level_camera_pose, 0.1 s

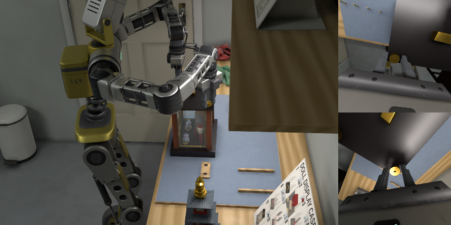R 100 916 1493, 0 100 0, 75 0 66, 34. L -13 916 1710, 0 100 0, -16 0 -99, 34. Base. Camera 1186, -3 54 84, 100 6 0
R525729623500600500575500566034 L497729678500600500484500401034 B500500500

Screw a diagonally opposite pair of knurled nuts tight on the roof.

R525729623500600500539500592034 L497729678500600500527500404034
